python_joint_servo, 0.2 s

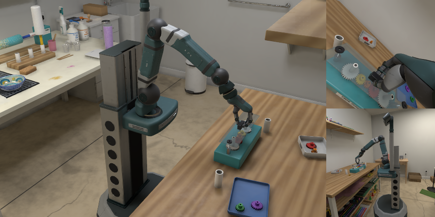R joints 2 2 121 19 0, 545 -3 137, 1 0 -100, 100 -4 1, 12, tips 15 32 124, 24 59 125, 7 59 125. Torso joints 486. Base. Camera 862 -1313 925, -42 77 -48, 88 48 0
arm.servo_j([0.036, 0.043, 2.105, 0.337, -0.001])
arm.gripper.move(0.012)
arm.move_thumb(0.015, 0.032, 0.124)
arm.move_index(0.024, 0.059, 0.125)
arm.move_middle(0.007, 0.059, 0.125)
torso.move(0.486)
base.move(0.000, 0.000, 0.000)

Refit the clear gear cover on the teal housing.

arm.servo_j([0.036, 0.054, 2.115, 0.317, -0.001])
arm.gripper.move(0.000)
arm.move_thumb(0.018, 0.059, 0.113)
arm.move_index(0.021, 0.046, 0.120)
arm.move_middle(0.005, 0.045, 0.118)
